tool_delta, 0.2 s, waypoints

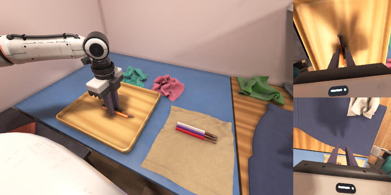R 379 287 148, 0 100 0, -42 0 -91, 28. L -136 376 343, 0 100 0, 42 0 91, 22. Base. Head 32 42. Camera 397, 0 67 74, 100 0 0

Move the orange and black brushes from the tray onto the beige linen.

L498500492500500500498 B500500500 E501500
